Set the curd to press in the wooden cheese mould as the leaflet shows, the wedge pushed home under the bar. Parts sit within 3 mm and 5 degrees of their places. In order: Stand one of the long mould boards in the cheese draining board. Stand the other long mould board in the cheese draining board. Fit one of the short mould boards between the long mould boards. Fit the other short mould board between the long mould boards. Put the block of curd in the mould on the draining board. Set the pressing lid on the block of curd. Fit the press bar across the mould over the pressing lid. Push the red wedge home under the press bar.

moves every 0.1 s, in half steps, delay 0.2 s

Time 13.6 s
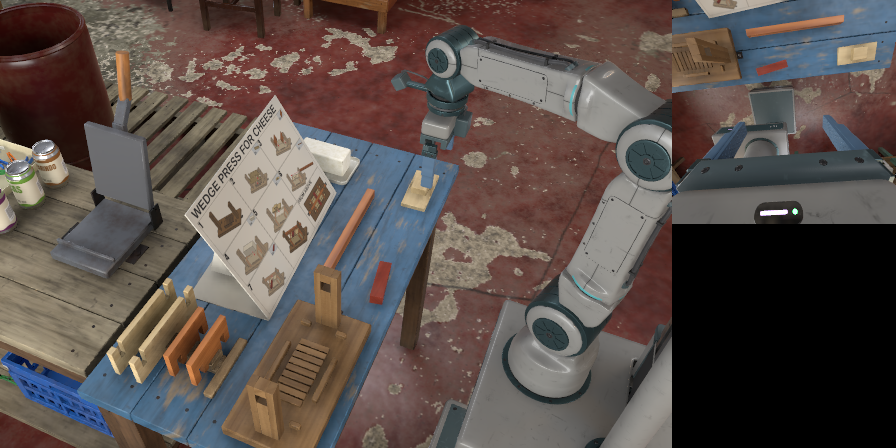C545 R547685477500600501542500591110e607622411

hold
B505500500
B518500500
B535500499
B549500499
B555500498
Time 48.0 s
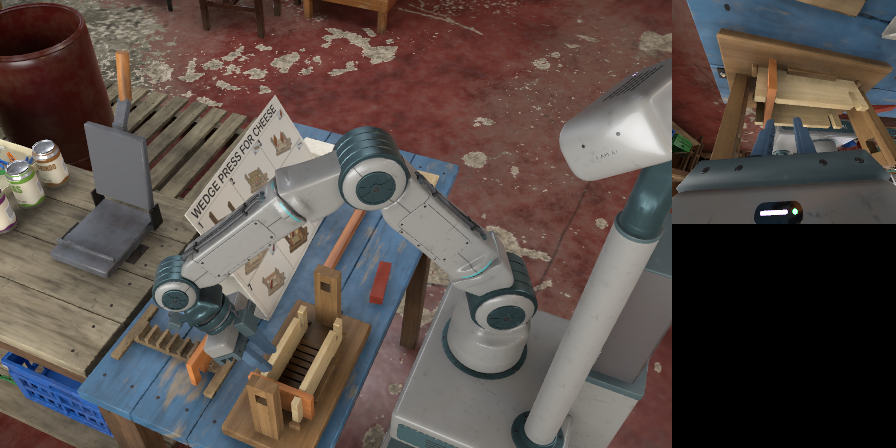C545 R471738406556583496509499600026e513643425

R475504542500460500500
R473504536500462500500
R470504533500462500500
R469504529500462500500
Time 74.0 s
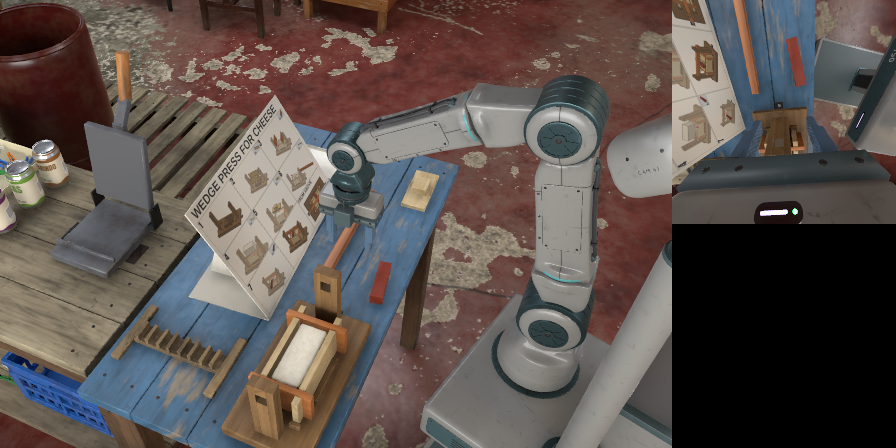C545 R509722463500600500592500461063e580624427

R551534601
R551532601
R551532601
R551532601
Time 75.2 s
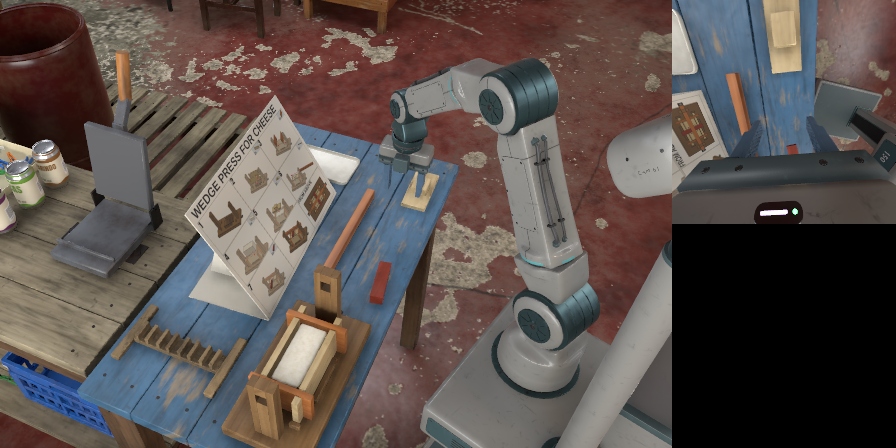C545 R540742524500600500592500462063e570633455

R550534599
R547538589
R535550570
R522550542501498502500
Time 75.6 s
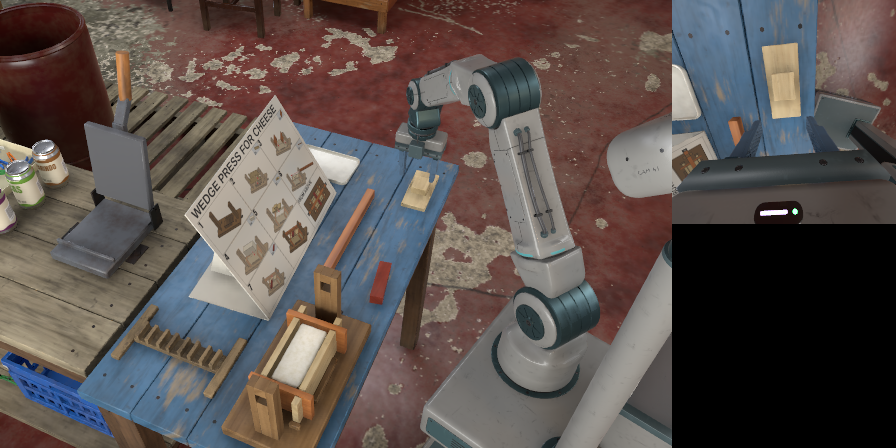C545 R552750546501600500592499462063e570644473

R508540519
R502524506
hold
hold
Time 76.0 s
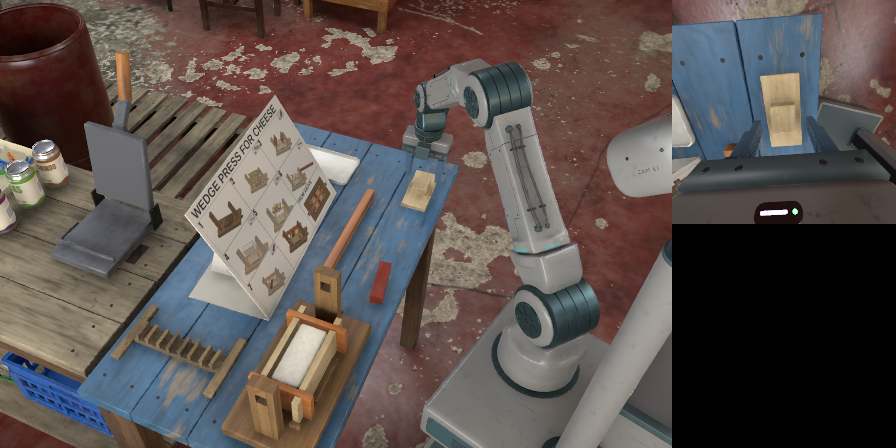C545 R555758552500600500593500463063e570649480

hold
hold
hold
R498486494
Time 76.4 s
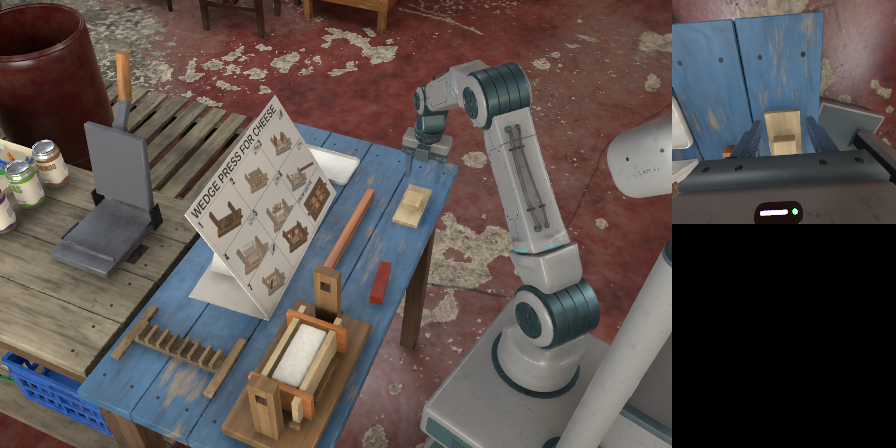C545 R555759552500600501593500463063e570650480

R493476482
R482476460
R474490438
R471504435
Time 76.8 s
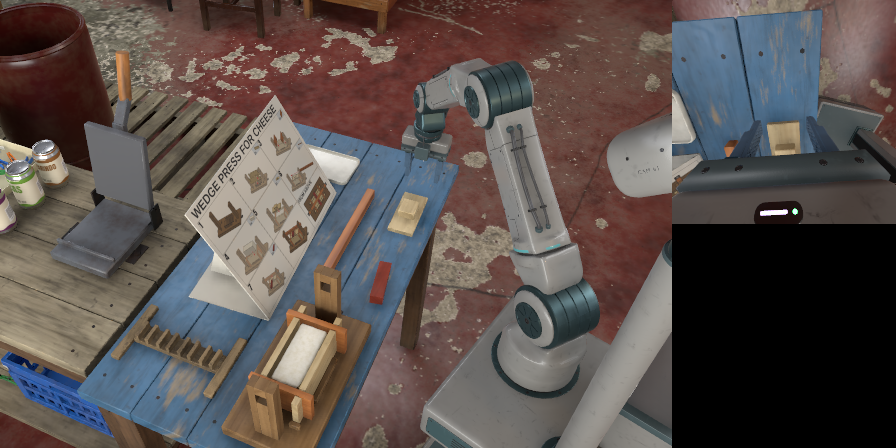C545 R554756550500600501593500463063e570648478

R476512447
R485518470
R494518487499502498500
R499512498
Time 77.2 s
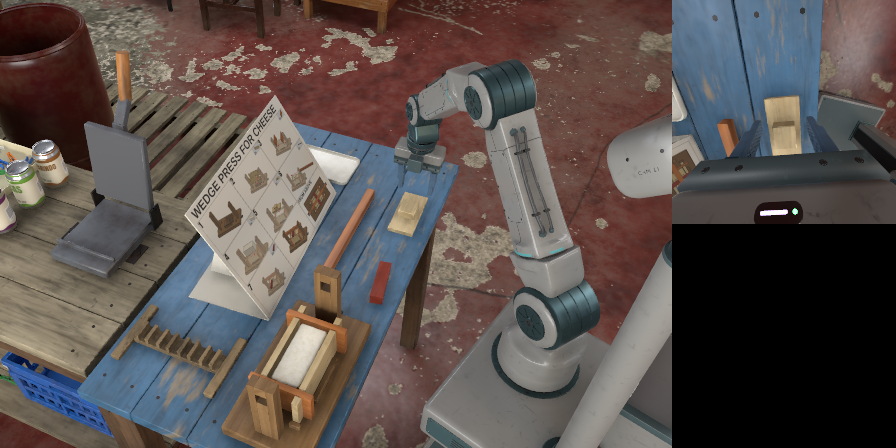C545 R549756539500600501593500463063e568643471

R500506500
hold
hold
R498488494
R494482487
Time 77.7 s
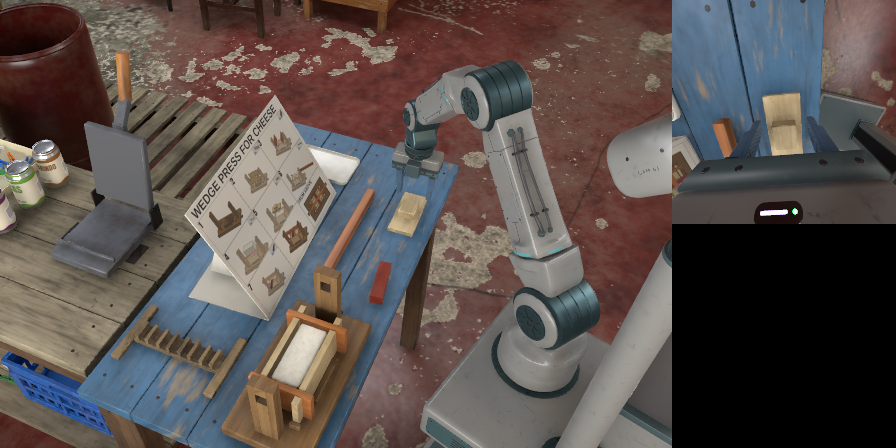C545 R549759538501600501592500462063e567644472

R488490473
R485508463500498500500
R484512469
R490508479
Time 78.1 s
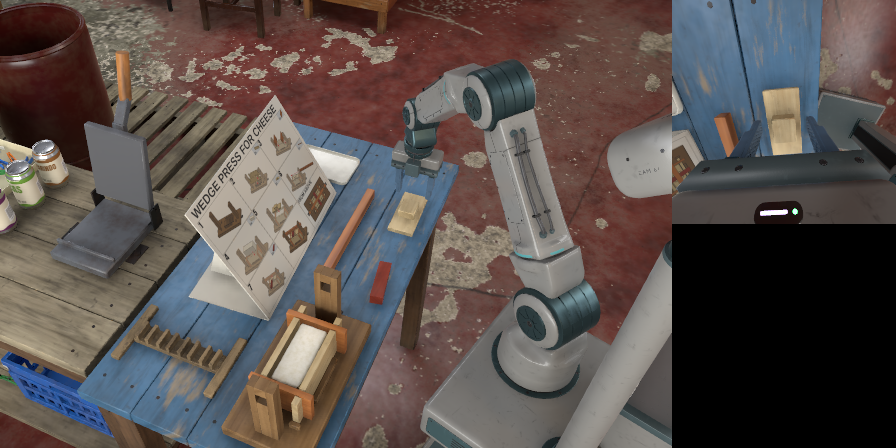C545 R548757535501600501592500462063e567642469

hold
R499502496
hold
hold
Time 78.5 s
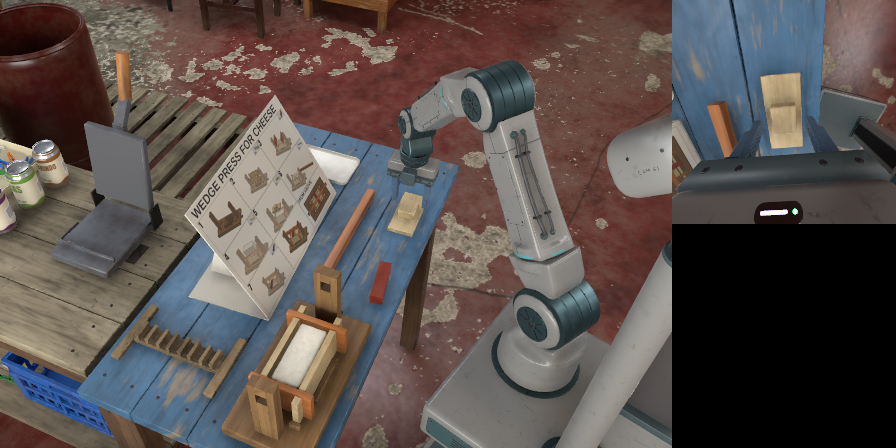C545 R545758531501600501593500463063e566641467

hold
R500512500
R500524500
R500532500
R501530502
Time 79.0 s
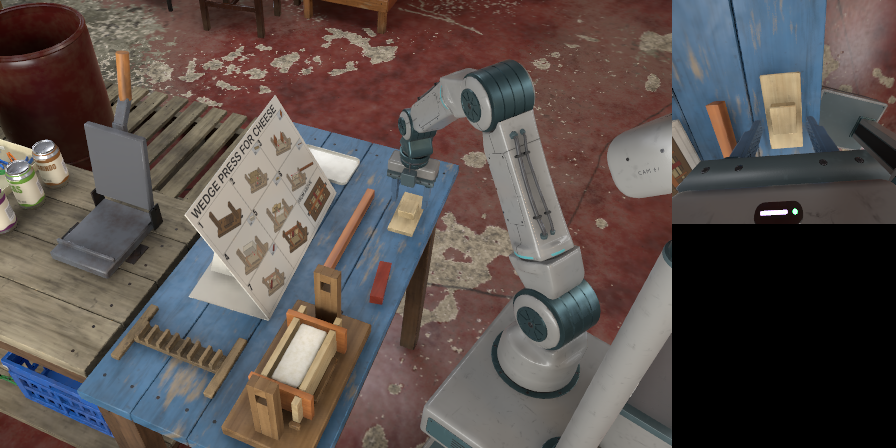C545 R545760530501600501593500463063e566641467

R500524500
R500516500
R500506500
hold
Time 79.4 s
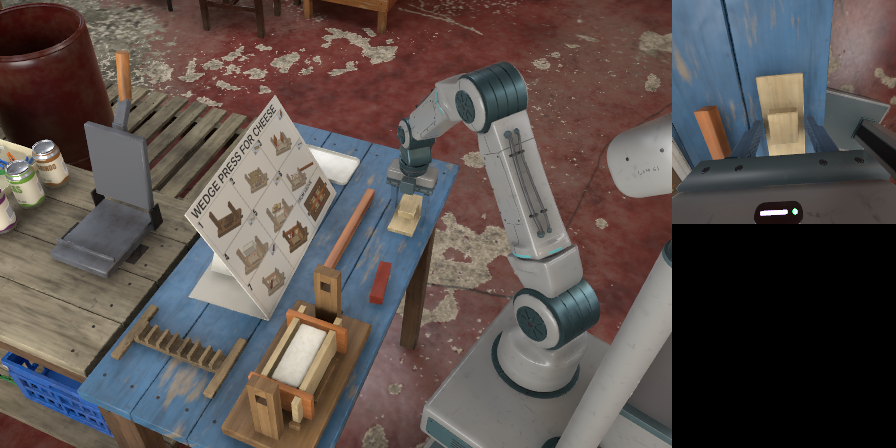C545 R545765531501600501593500463063e565644470

hold
R500500500502500499460
R500500500502500499460
R500500500500500500460
hold
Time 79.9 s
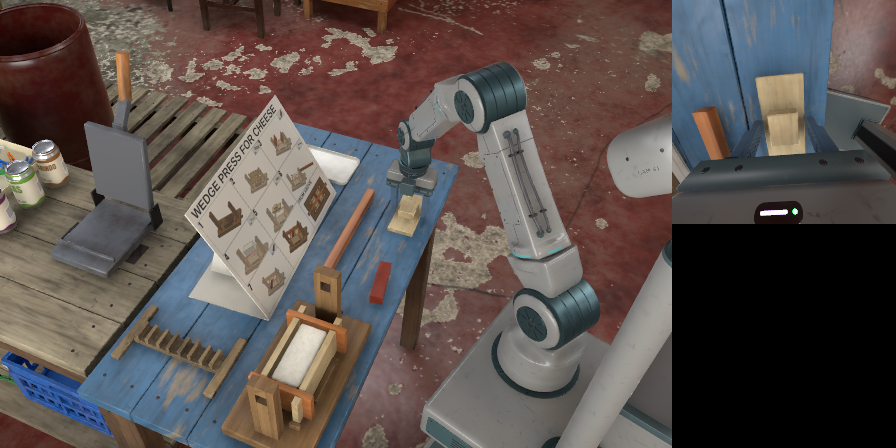C545 R545766531501600501593500463063e564644471

hold
R500500500500500500460
R500500500500500500490
R500500500500500500490
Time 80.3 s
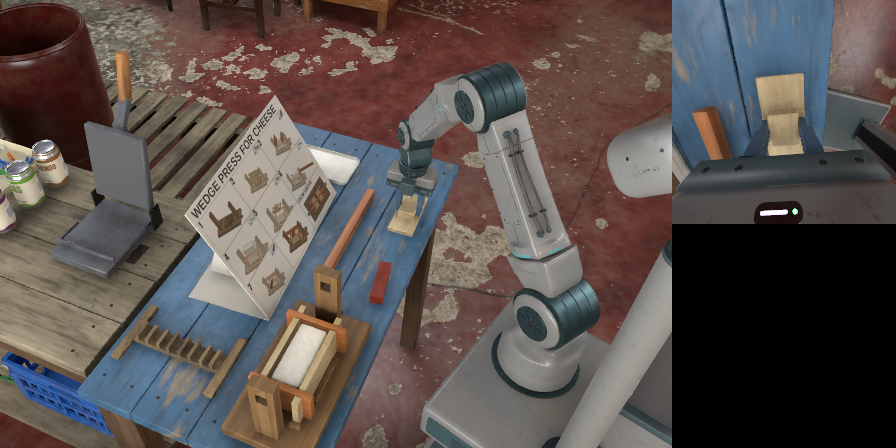C545 R545766531501600501593500463039e564644471

R500500500500500500490
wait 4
R500480500
R500462497
R499444477
R497442453
R494442421501500502500
R491448400
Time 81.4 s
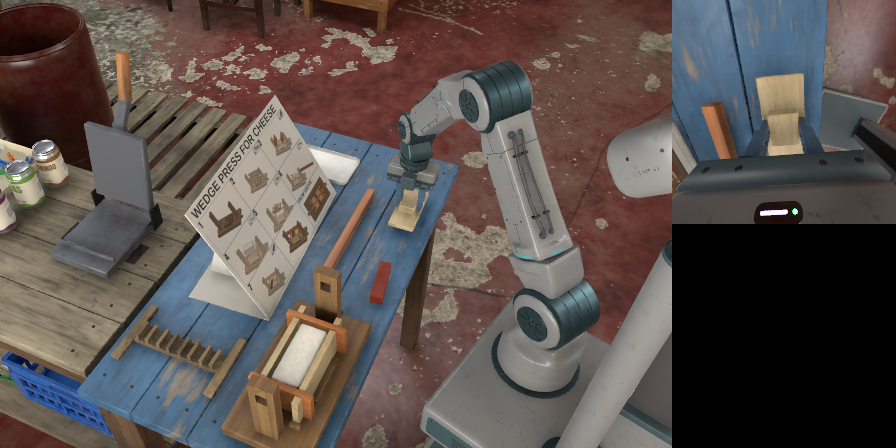C545 R545758528501600501593500463039e567639464

R491454390501502502500
R491456390
R491454390501500502500
R489454388
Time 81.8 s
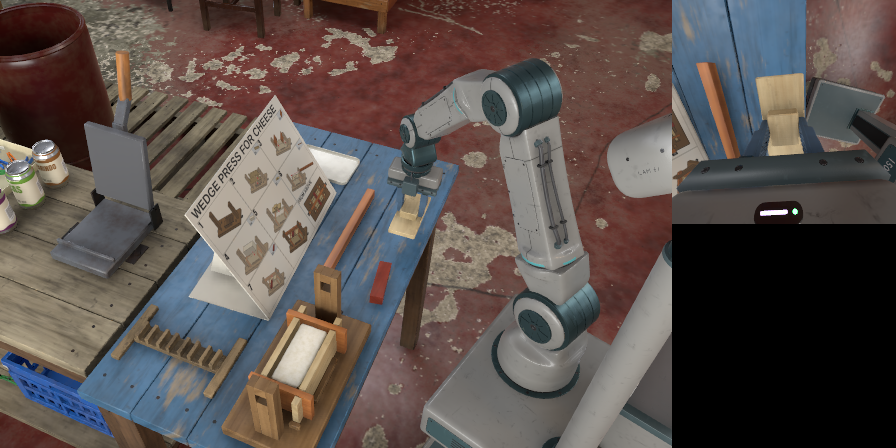C545 R543748509499600503592502462039e574629446

R485454390501500502500
R480454393
R476452394501502502500
R469452395
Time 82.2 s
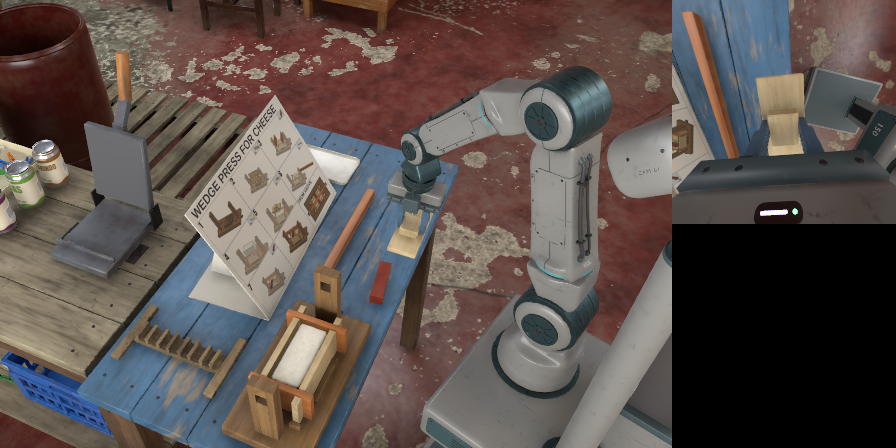C545 R541740489498600504593503462039e583624433

R460452397
R453452404500500500500
R445452408501500502500
R439450410
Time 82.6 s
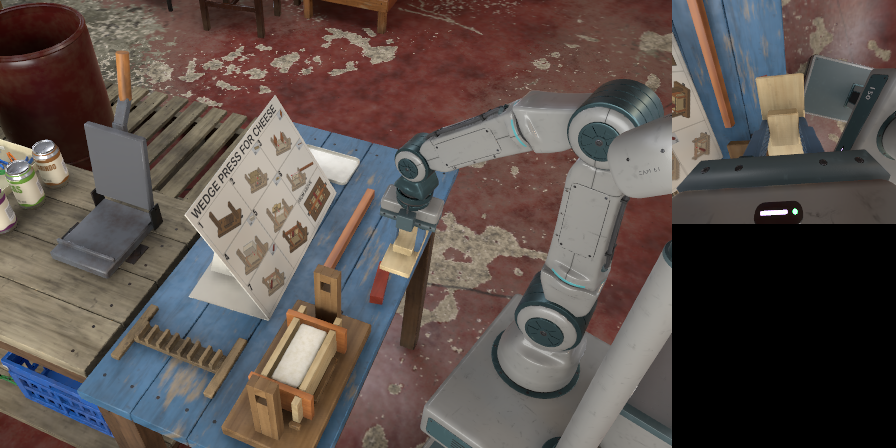C545 R535730468497600505592505461039e595622421

R432452414501500502500
R426452419501500502500
R418454422501500502500
R417454426
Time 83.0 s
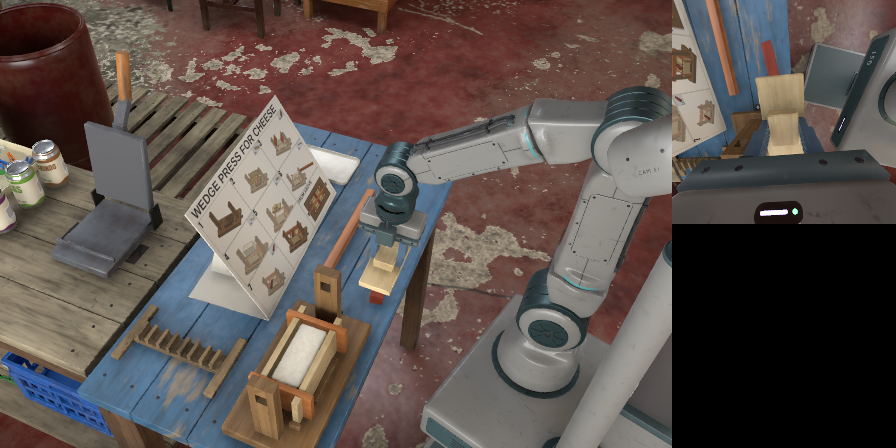C545 R523720450496600506592506461039e598622417

R414456429500500503500
R414456429501500504500
R411464429
R411480429501500502500
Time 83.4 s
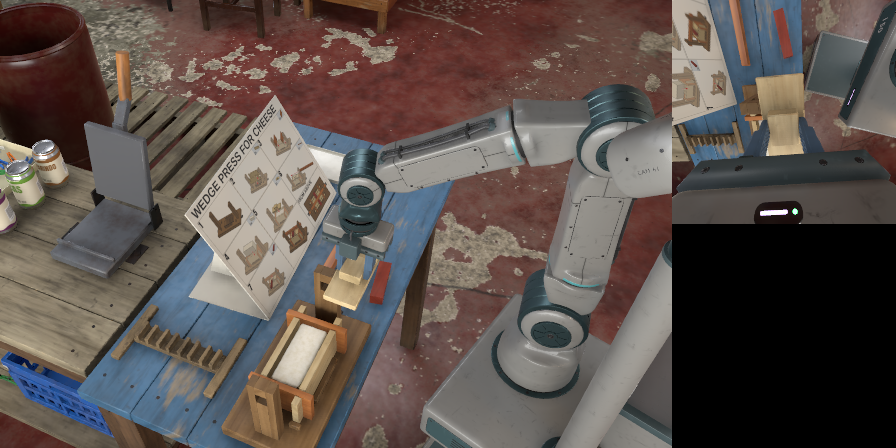C545 R504710433495600507592507461039e589622419

R420518437501500502500
R435556445
R460590466
R480608486
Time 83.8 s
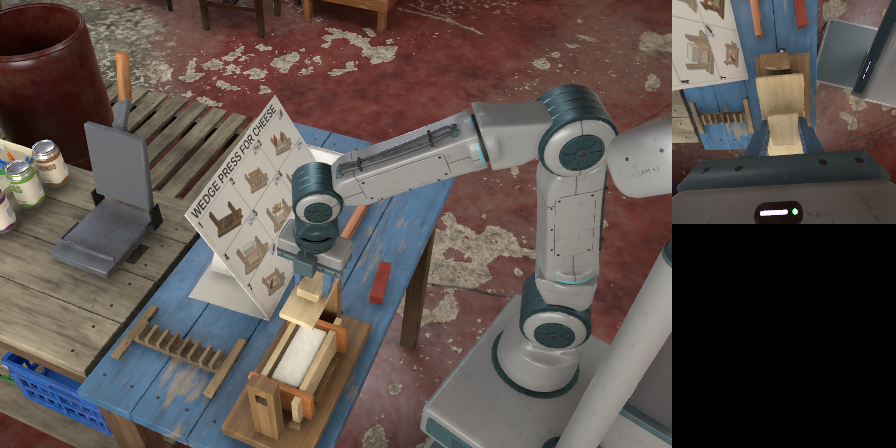C545 R487710419494599508592509461039e573625421

R496606498
R501590502
R503564500
R503540500
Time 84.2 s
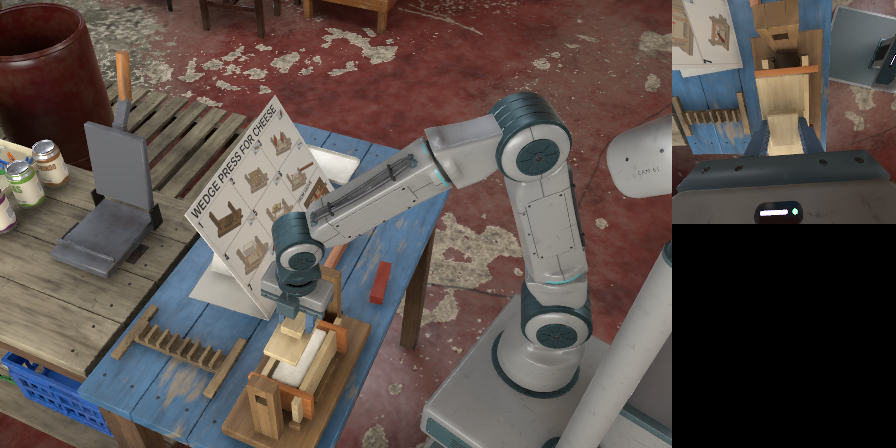C545 R483727416494599508592509461039e564627422

R501518502
R501506502
hold
hold
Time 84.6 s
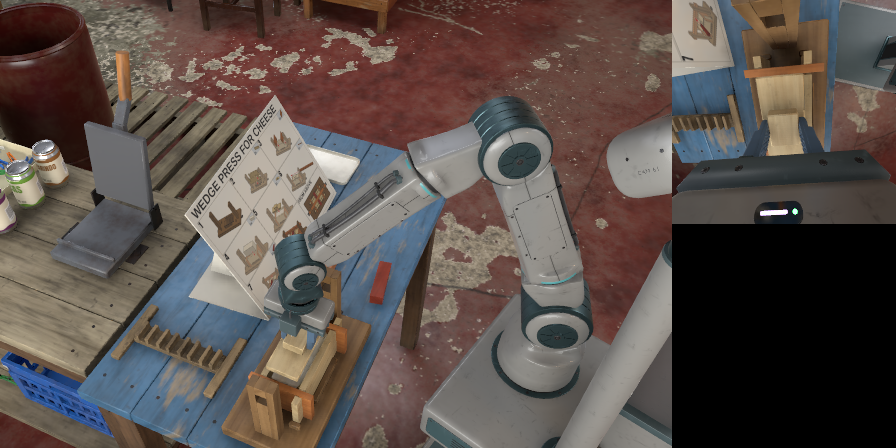C545 R483737415494599508592509461039e560629422

R500506500
R500514500500502500500
R500518500
R500516500
R500510500
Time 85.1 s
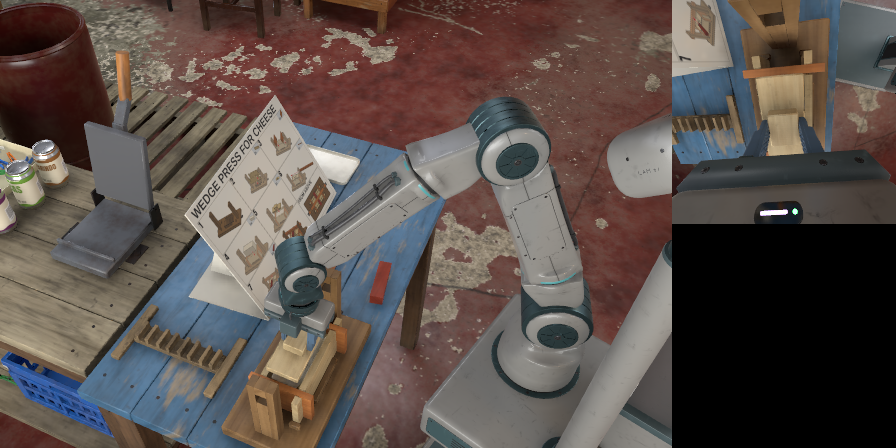C545 R483739416494599508591509461039e559630422

R500508500
R502504496
R504504492
R502506493495500497500
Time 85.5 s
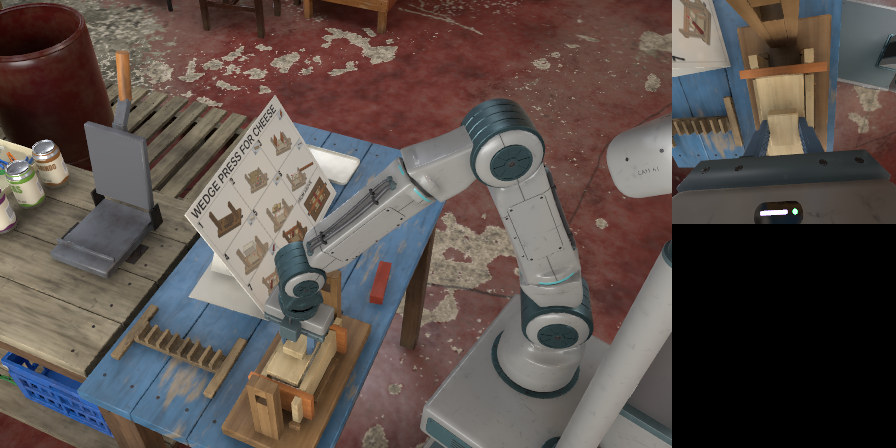C545 R483741416494599508591509460039e558630423

R502510499489500491500
R498512504487500490500
R498510504489500493500
hold
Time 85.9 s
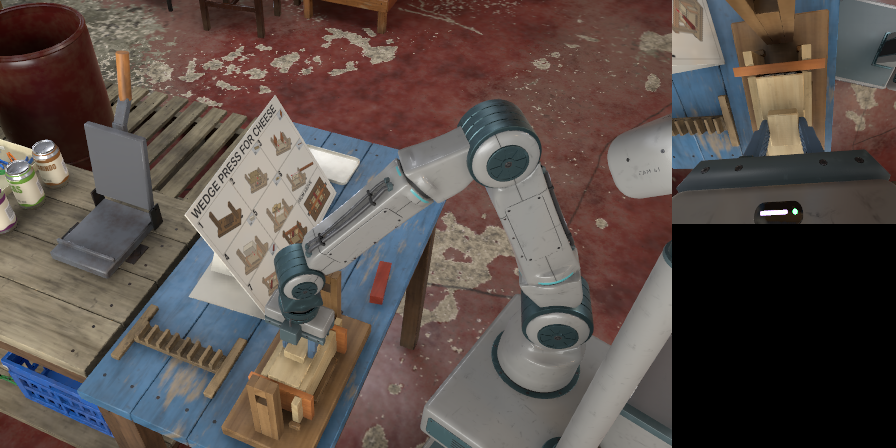C545 R484743414496600505592505460039e556631423

hold
hold
R500500500500500500514
hold
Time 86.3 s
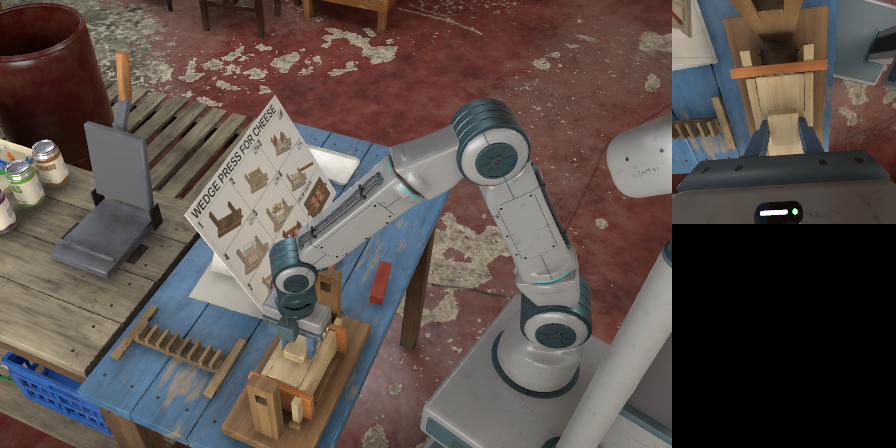C545 R483744415499600500592501460039e554632425

hold
hold
R501496502
R500482500
R500460500
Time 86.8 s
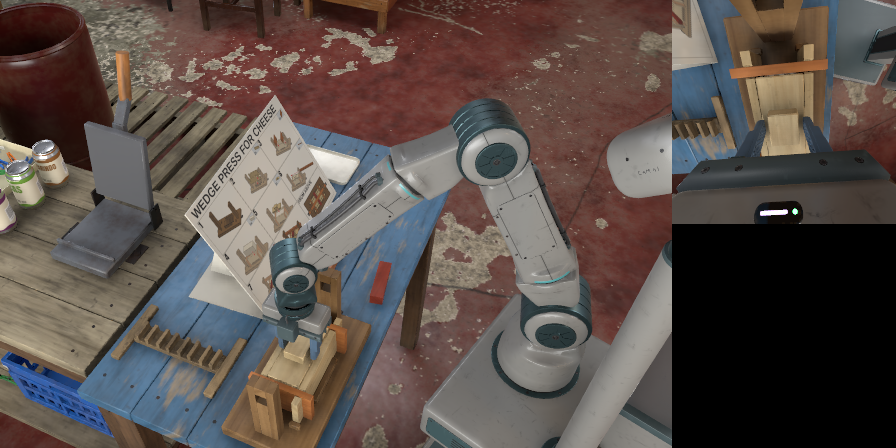C545 R483744415499600500592501460053e554632426

R500432500
R501410502
R501394502
R502386506
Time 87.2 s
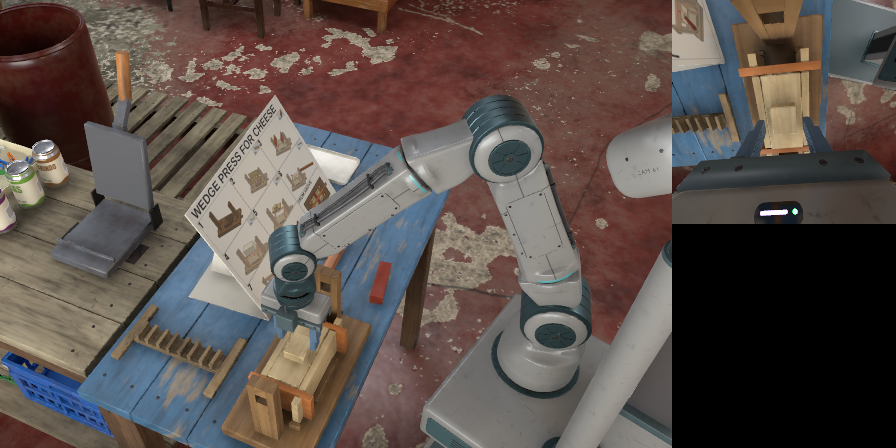C545 R483734415499600500592501460053e558630425

R506392526496500501500
R514410551491500502500
R523452580488500505500
R527492597484500506500
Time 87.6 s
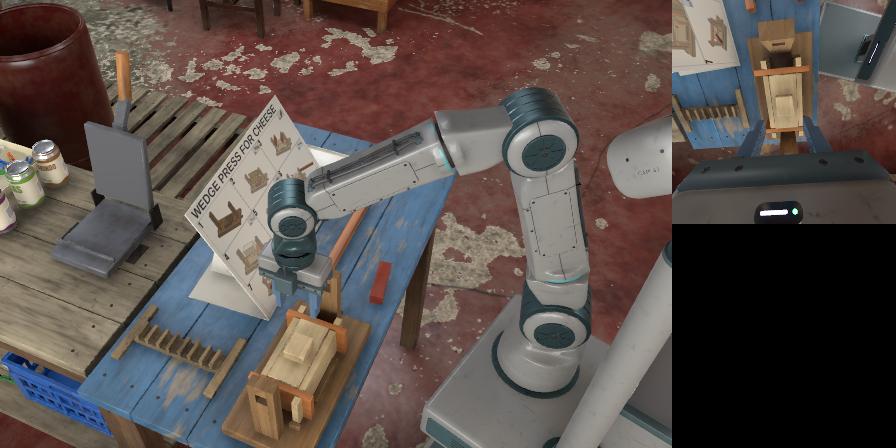C545 R484713418498600498592501460053e568626423

R530526606482500507500
R530538606482500507491
R530544603484500506500
R530544603484500506500
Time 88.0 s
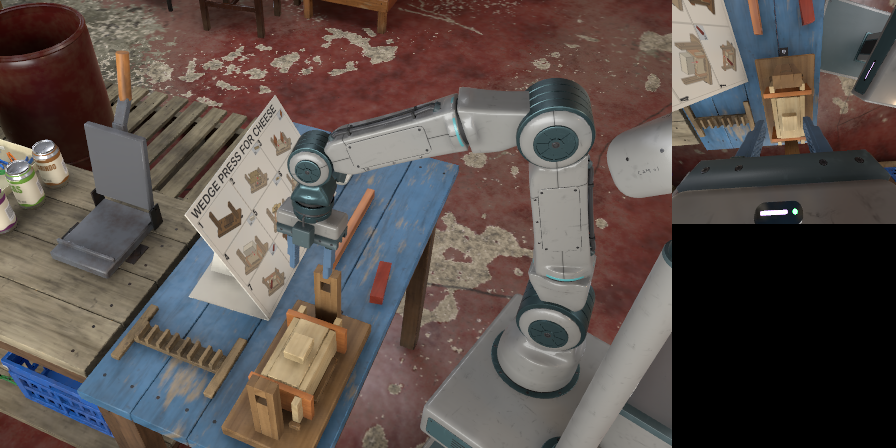C545 R490712438494599488592501460053e575624426

R530544603484500506500
R530542603482500507500
R530542603482500507500
R530544603484500509500
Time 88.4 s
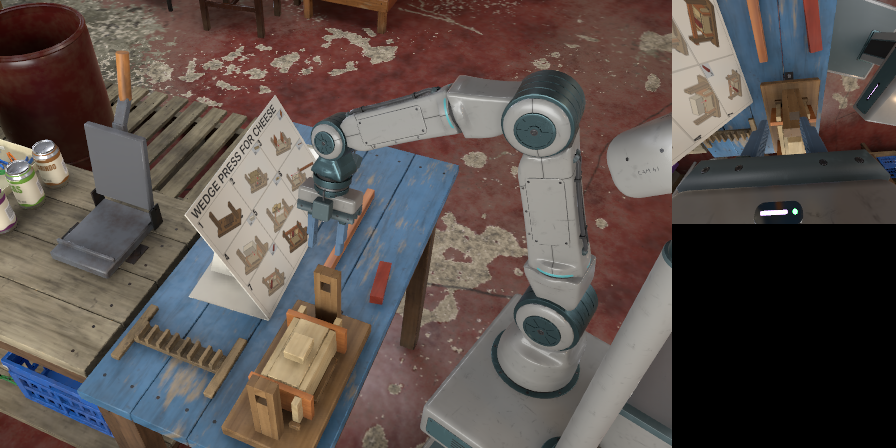C545 R496720459490597477592500460044e574626433

R530542603485500507500
R530542603484500506500e485534584
R530542606484500506500
R530542606482500507500
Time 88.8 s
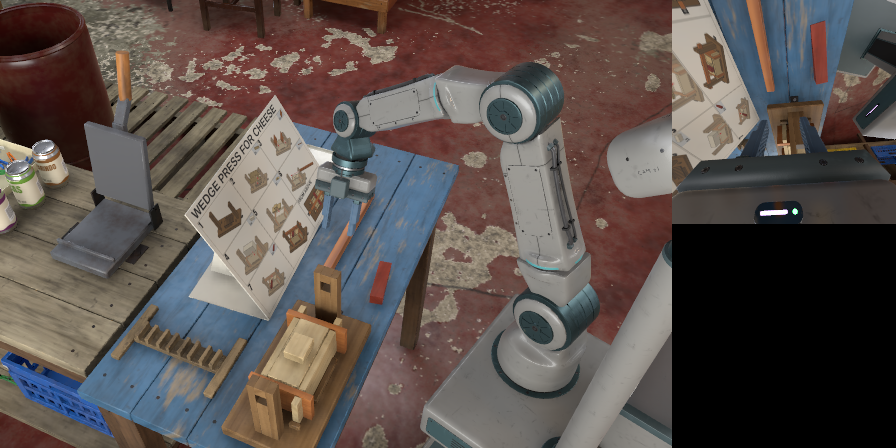C545 R503730482485592464592500460044e569632451

R528542604484500509500
R528542604485500507500
R530542606485500507500
R530542603484500506500
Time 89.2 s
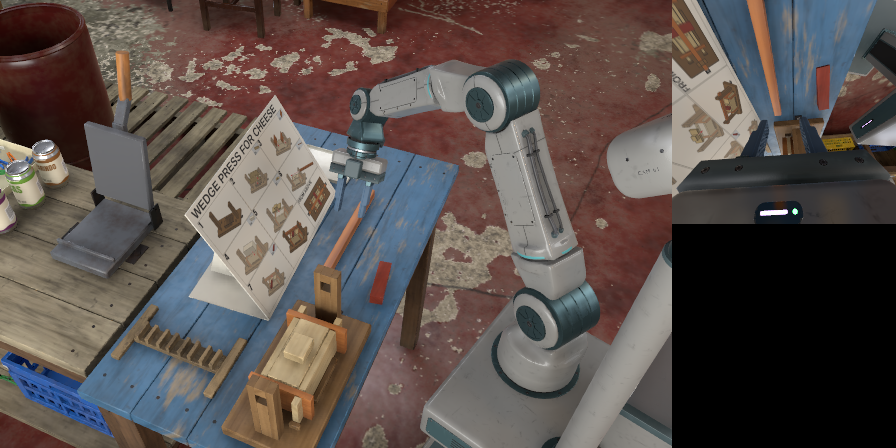C545 R508738500481587455592499461044e567639465

R530542603482500507500
R530542606484500509500
R532542606484500509500
R530542603485500507500
